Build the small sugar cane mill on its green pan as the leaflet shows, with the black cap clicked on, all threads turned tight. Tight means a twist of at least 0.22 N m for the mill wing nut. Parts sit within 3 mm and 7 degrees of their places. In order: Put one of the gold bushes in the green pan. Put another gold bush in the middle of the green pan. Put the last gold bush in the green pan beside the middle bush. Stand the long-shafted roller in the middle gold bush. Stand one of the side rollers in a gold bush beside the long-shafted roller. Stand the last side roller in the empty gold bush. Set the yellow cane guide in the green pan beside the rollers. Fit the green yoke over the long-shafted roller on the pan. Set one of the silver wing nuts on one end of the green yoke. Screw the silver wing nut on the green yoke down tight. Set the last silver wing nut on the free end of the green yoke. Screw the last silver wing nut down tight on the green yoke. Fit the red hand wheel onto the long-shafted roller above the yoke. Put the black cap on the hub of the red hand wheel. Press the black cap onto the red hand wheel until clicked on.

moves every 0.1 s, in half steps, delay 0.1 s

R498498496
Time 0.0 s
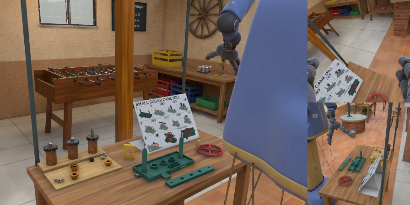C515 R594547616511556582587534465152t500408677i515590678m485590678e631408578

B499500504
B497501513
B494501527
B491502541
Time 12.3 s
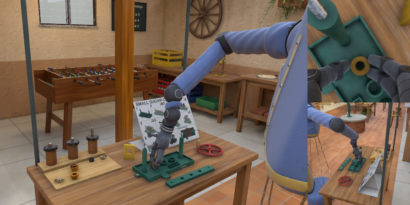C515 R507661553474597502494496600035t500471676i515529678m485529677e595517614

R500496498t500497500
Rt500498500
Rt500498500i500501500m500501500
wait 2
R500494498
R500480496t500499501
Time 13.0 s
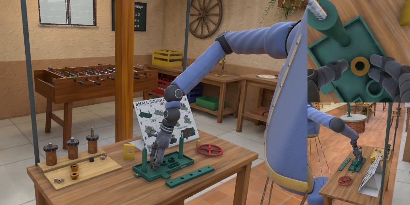C515 R507661553474597502494496600042t500467676i515531678m485531678e595516614

R501460494
R498434486502500502500
R491414477503502506500
R480400467508504515500e504464500
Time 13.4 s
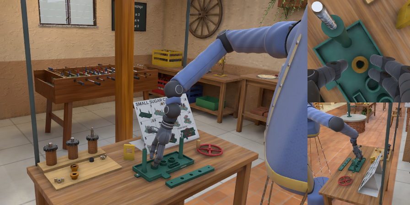C515 R507652551473596503494496600043t500466677i515531678m485531678e597512615

R466400462512504522500e490464501
R444408461511504524500
R426422465510506521500
R409442469506506519500
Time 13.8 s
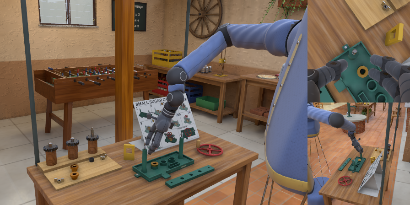C515 R497632544459591510498488599043t500466677i515532678m485531678e591505613

R396460474504504517500e432492480
R390480479502504514500e428498475
R389492483501504512500e431504474
R389506489497504508500
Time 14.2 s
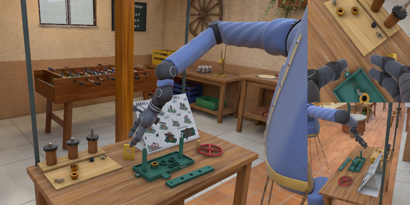C515 R475625540450586514503486599043t500466677i515532678m485531678e574503608

R388512493496504502500
R388518497494504497500
R390526497493504493500e422516460
R389530499491504489500e419516454
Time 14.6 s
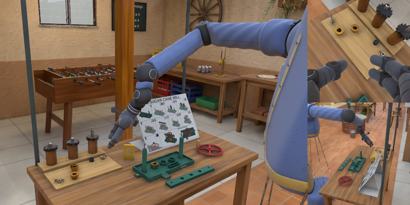C515 R449630540452587512507490599043t500466677i515532678m485531678e558506600

R389532501490506485500e414520445
R391536503490506481500e407522435
R395540504490504479500
R403536505490504479500
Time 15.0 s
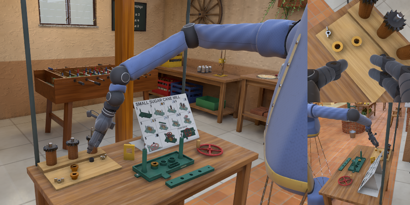C515 R425638541464593507509496600043t500466677i515532678m485531678e539510586

R419538502492504479500
R442532499497504488500
R464520496500502496500
R486510496
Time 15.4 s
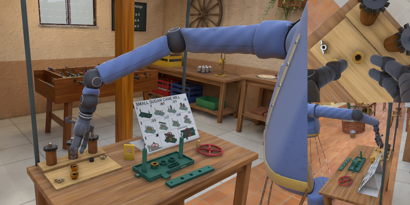C515 R413645541475597504511499599043t500466677i515532678m485531678e526515574

hold
hold
hold
R500514496
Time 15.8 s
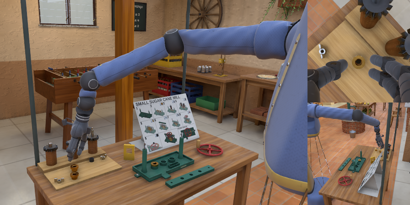C515 R412646541474597504511499599043t500466677i515532678m485531678e525516573

R502532496
R504554498
R502562498
R502556496
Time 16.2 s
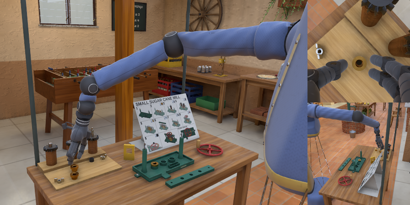C515 R412657541475597504511499599043t500466677i515532678m485531678e524522571

R502534498
R502514498
hold
hold
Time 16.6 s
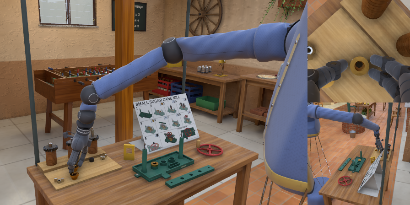C515 R412662541474597504511499599043t500466677i515532678m485531678e524525570

hold
R502498498t500505500i500497501m500497501
Rt500513500i500489501m500489501
Ri500489500
Rt500504499i500497499m500497499
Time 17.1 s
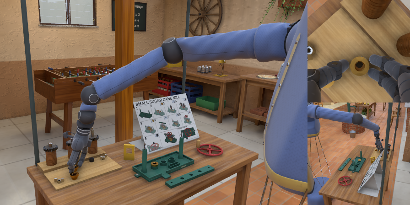C515 R412662541474597504511499599031t500473677i515527679m485527679e524525570

Rt500505497i500497498m500497498
Rt500511495i500493497m500493497
Rt500513495i500491497m500491497
Rt500513496i500489497m500489497
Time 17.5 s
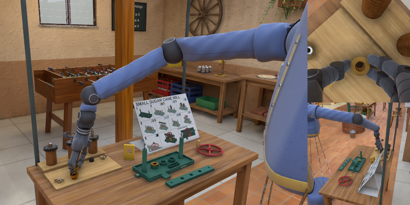C515 R412662541474597504511499599028t500475676i515526678m485526678e524525570

hold
Ri500489497
hold
hold
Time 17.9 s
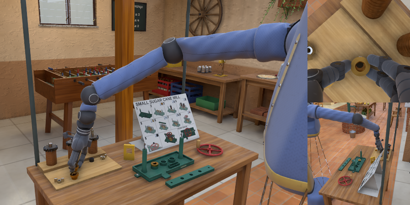C515 R412662541474597504511499599028t500475676i515525678m485525678e524525570

R508484501
R517472508
R538462523501498506500
R560462537503498510500
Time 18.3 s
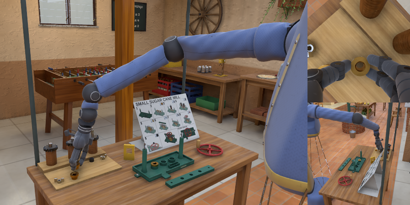C515 R415658543473596504511499599028t500475676i515525678m485525678e528522575

R583464548506496517500
R592462553509496523500
R601464552509494523500
R603468549510494519500
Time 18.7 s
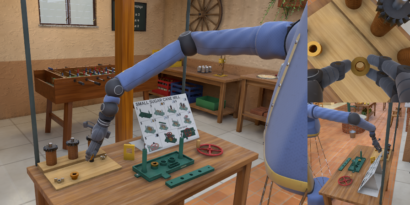C515 R433650554459591509508494599028t500475676i515525678m485525678e550517595

R604470543510494515500
R606472539510496513500
R609474533507496509500e612486554
R611476529505496505500e609484547
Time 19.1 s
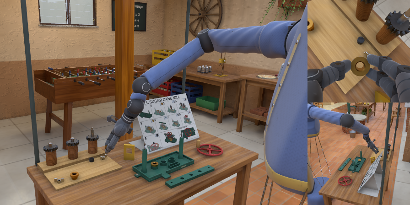C515 R455645563450585514506488599028t500475676i515525678m485525678e574513608

R612478523504494498500e604484541
R613482517503494494500e599488532
R616486510501496490500e591488527
R614492504497496488500e586488518
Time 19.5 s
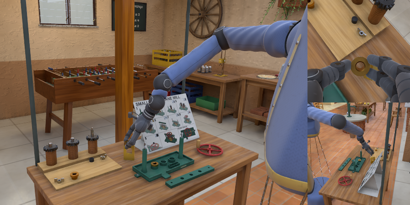C515 R479641567451586514502486599028t500475676i515525678m485525678e596510615

R613500497494496483500
R612508493492496479500
R608522487491494477500
R601534482487494476500
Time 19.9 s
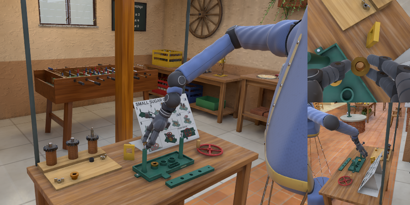C515 R503643566462592508497491600028t500475676i515525678m485525678e611509617

R585546482486496478500e522506501
R564548484490496481500
R540540487493498487500
R523528491
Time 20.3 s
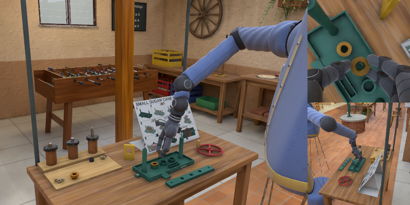C515 R517653562473596500494499600028t500475676i515525678m485525678e613511618

R513512495
hold
hold
hold
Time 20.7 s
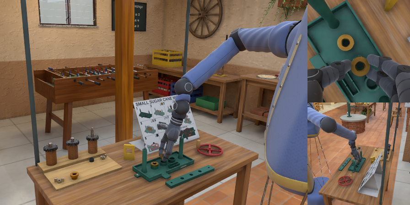C515 R518655562474596499494499600028t500475676i515525678m485525678e614512618

hold
hold
R500500498
R500504496
R500506496
